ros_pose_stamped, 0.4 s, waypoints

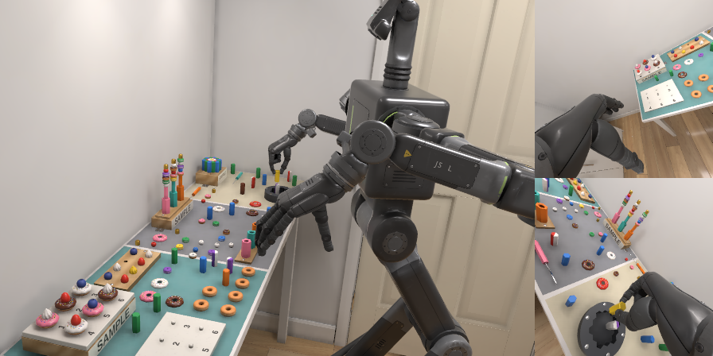R 199 -527 918, 0 0 -100, 98 17 0, 3, tips 15 35 124, 15 61 125, 7 45 63, -10 43 56, -22 42 51. L 276 439 1113, 0 0 -100, -100 0 0, 96, tips 15 12 123, 21 -106 124, 4 -106 125, -13 -107 122, -28 -104 102. Base. Camera 409 1195 1503, -9 -94 -33, -99 7 7
right_pose: {position: {x: 0.1986, y: -0.5274, z: 0.9182}, orientation: {x: 0.643, y: 0.766, z: 0.001, w: 0.003}}
right_gripper: {position: 0.0035}
right_thumb: {thumb_x: 0.0151, thumb_y: 0.0346, thumb_z: 0.1242}
right_index: {index_x: 0.0155, index_y: 0.0609, index_z: 0.1251}
right_middle: {middle_x: 0.0069, middle_y: 0.0453, middle_z: 0.0626}
right_ring: {ring_x: -0.0099, ring_y: 0.0430, ring_z: 0.0558}
right_little: {little_x: -0.0218, little_y: 0.0418, little_z: 0.0511}
left_pose: {position: {x: 0.2755, y: 0.4390, z: 1.1128}, orientation: {x: -0.707, y: 0.707, z: 0.000, w: 0.000}}
left_gripper: {position: 0.0960}
left_thumb: {thumb_x: 0.0150, thumb_y: 0.0120, thumb_z: 0.1231}
left_index: {index_x: 0.0211, index_y: -0.1057, index_z: 0.1242}
left_middle: {middle_x: 0.0040, middle_y: -0.1062, middle_z: 0.1253}
left_ring: {ring_x: -0.0126, ring_y: -0.1069, ring_z: 0.1215}
left_little: {little_x: -0.0281, little_y: -0.1044, little_z: 0.1022}
base: {forward: 0.0000, left: 0.0000, turn_left: 0.000}

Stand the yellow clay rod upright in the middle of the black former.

right_pose: {position: {x: 0.1789, y: -0.5500, z: 0.9042}, orientation: {x: 0.624, y: 0.782, z: -0.002, w: 0.001}}
right_gripper: {position: 0.0000}
right_thumb: {thumb_x: 0.0157, thumb_y: 0.0425, thumb_z: 0.1219}
right_index: {index_x: 0.0165, index_y: 0.0519, index_z: 0.1222}
right_middle: {middle_x: 0.0068, middle_y: 0.0454, middle_z: 0.0625}
right_ring: {ring_x: -0.0103, ring_y: 0.0424, ring_z: 0.0557}
right_little: {little_x: -0.0215, little_y: 0.0418, little_z: 0.0512}
left_pose: {position: {x: 0.2756, y: 0.4393, z: 1.1125}, orientation: {x: -0.707, y: 0.707, z: 0.001, w: 0.000}}
base: {forward: -0.0003, left: -0.0004, turn_left: 0.000}
